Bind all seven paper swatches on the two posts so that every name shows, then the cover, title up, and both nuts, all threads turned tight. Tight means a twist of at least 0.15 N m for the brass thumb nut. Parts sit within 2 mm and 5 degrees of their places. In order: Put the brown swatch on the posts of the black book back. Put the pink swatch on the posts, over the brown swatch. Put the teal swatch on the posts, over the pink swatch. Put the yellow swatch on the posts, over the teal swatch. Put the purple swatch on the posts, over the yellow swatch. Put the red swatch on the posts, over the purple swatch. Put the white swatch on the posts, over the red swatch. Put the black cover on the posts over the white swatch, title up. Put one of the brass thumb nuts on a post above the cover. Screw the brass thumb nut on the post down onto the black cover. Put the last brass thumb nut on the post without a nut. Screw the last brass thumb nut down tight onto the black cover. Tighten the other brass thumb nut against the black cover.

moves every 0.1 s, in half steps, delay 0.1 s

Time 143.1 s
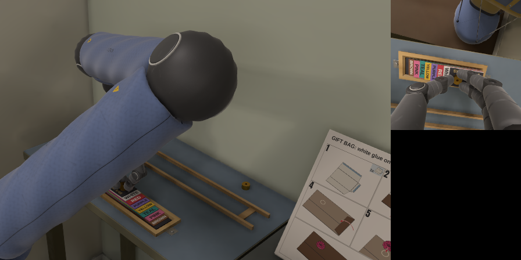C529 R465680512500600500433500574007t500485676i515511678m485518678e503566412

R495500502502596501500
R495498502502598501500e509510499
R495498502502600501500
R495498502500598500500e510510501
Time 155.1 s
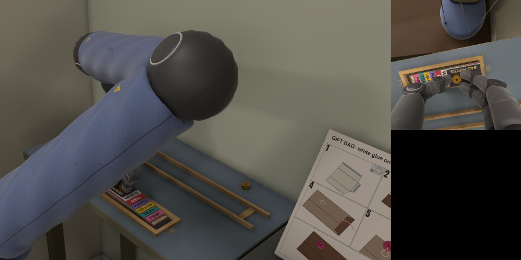C529 R465680513500600500433500574017t500480676i515519678m485520678e502566412

R499498502500404500500
R499498502498404499500e495494496
R501498503498404499500
R499496504498404499500e492494497
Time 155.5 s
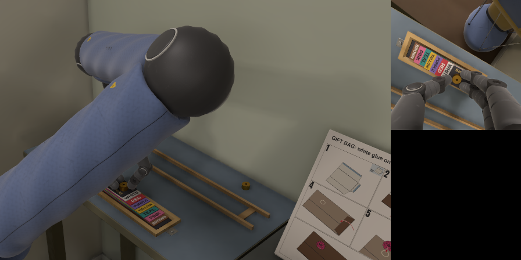C529 R466680513500600500401500513017t500479676i515519678m485520678e501564412

R499498504498406499500
R497498503500404500500e492492497
R497498503500404500500
R497498503498404499500e492492497
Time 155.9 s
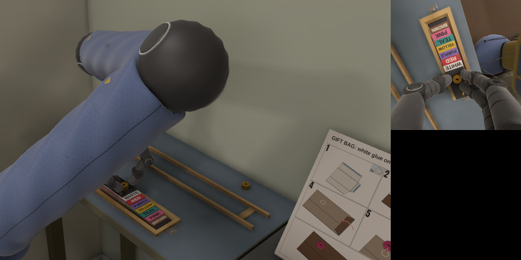C529 R466680514500600500416500446017t500479676i515519678m485520678e499562412

R499498504498404499500
R497498503498404499500e492492497
R495498502500404500500
R495498502500400500500e492492497
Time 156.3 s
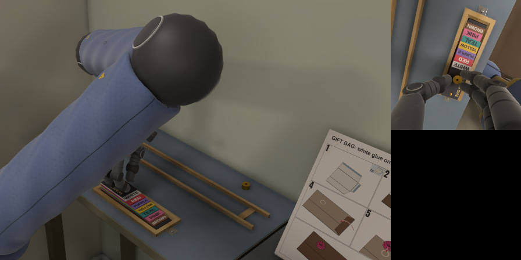C529 R466680514500600500471500404017t500479676i515519678m485520678e497560412

R495498502498400499500
R495498502498400499500e492492499
R495498502500398500500
R494498500499398502500e491492495
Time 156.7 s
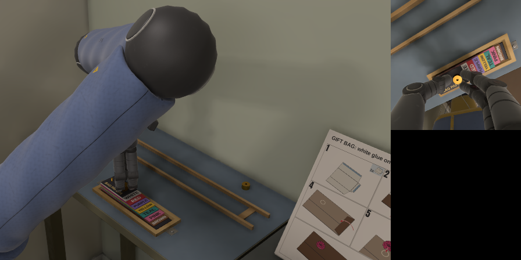C529 R465680515500600500544500410017t500479676i515519678m485520678e495558413

R494498500498400499500
R494498500498400499500e490490499
R494498500500398500500
R496498499500400500500e492494493
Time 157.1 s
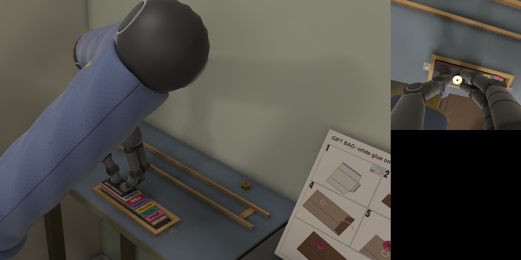C529 R464680514500600500593500464017t500479676i515519678m485520678e492556413

R496498499500402500500
R494500498498404499500e492494497
R496500499498404499500
R496500499498410499500e491492497
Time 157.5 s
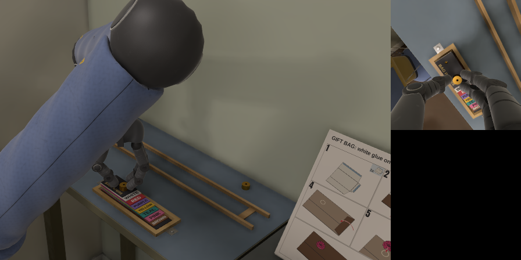C529 R464680514500600500594500533017t500479676i515519678m485520678e490554412

R496498499499440502500
R496498499500476500500
hold
hold
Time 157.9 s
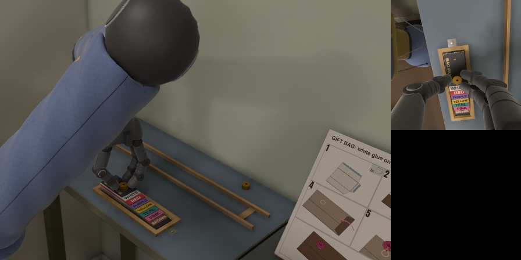C529 R464680513500600500582500558017t500479676i515519678m485520678e489553412

Rt500503500i500497500m500497500
R497498501t500504500i500495500m500495500
Rt500504500i500495500m500495500
Rt500504500i500495500m500500499
Rt500499500i500495500m500501499
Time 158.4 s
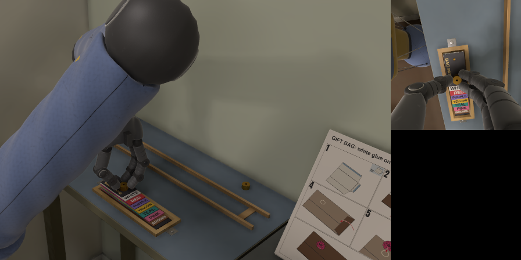C529 R464680514500600500582500557011t500482677i515514678m485518679e489553412

Ri500495500
Ri500495500
Rt500502500i500499500
Rt500505498i500498498m500497499
Rt500504499m500498500
